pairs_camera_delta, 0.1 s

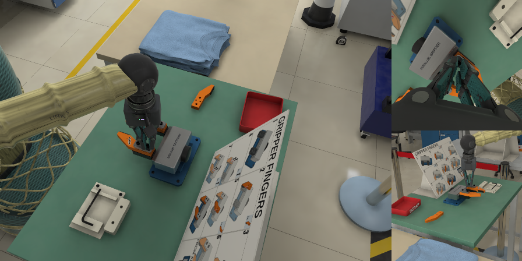R -127 21 828, -3 59 81, -100 2 -5, 8. Camera 787, 2 -59 -81

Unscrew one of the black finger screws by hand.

position x=-1 y=+1 z=+0 rotation rx=+0.2 ry=-5.5 rz=-7.6 grip=-8
